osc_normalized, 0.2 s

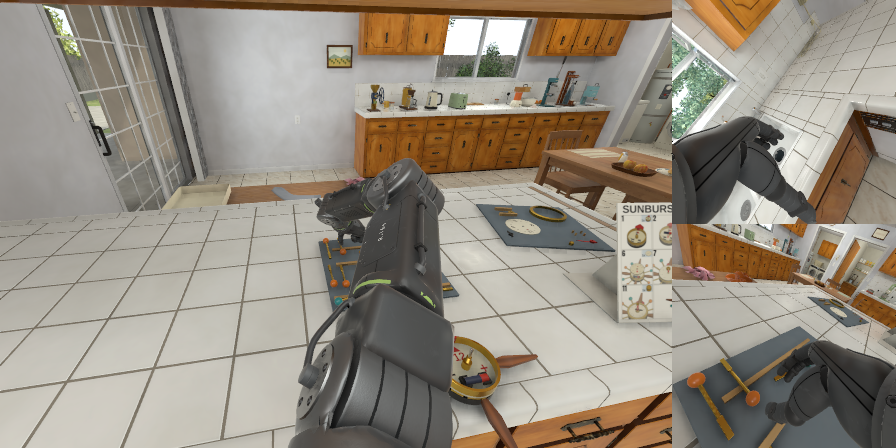R 200 -828 81, 23 -23 -95, -73 -69 -1, 35, tips 12 16 104, 20 63 105, 5 63 105, -8 34 55, -18 33 50. L 472 199 343, 0 0 -100, -100 0 0, 81, tips 13 10 103, 18 -89 104, 3 -90 105, -11 -90 102, -24 -88 86. Base. Head -77 30. Camera 72 -91 572, 19 -84 -50, -98 -22 0

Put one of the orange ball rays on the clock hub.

[-0.016, -0.045, -0.012, -0.011, -0.015, -0.045, 0.14, 0.000, 0.000, 0.000, 0.000, 0.000, 0.000, 0.000, 0.000, 0.000, 0.000, 0.000, 0.000, 0.000, 0.000, 0.000, 0.000, 0.000, 0.000, 0.000, 0.000, 0.000, -1.00, 0.000, 0.000, 0.000, 0.000, 0.000, 0.000, 0.000, 0.000, 0.000, 0.000, 0.000, 0.000, 0.000, 0.000, 0.000, 0.000, 0.000, 0.000, 0.000, 0.000]
